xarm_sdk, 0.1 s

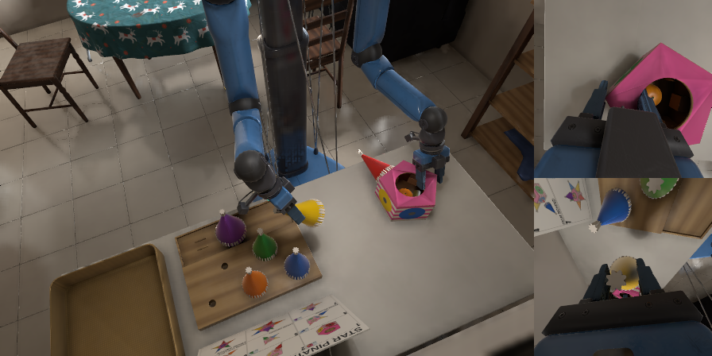R 489 -218 231, 25 35 -90, -91 -23 -34, 47. L 490 255 90, 40 -1 -92, -4 -100 0, 54. Base. Camera 900 -361 1094, -53 11 -84, 35 93 -10
right.set_servo_cartesian([489.1, -218.2, 231.4, -159.2, 15.1, -70.3])
right.set_gripper_position(422)
left.set_servo_cartesian([490.3, 254.5, 90.0, -179.7, -23.6, -2.2])
left.set_gripper_position(485)
base.move(0.0, 0.0, 0.0)

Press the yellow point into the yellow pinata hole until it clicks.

right.set_servo_cartesian([476.2, -172.5, 199.2, -159.5, 25.8, -73.9])
right.set_gripper_position(401)
left.set_servo_cartesian([499.8, 252.7, 90.6, -179.8, -23.6, -10.1])
left.set_gripper_position(396)
base.move(0.1, 0.1, 0.0)
